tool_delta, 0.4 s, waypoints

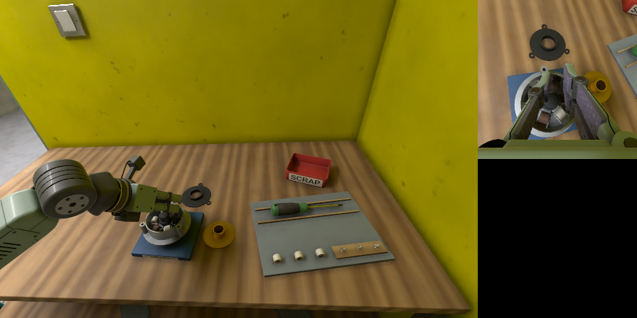R -198 411 398, 34 75 57, 93 -17 -33, 18. Base. Camera 511, -3 58 81, 100 6 0

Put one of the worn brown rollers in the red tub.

R485496516 B500500500
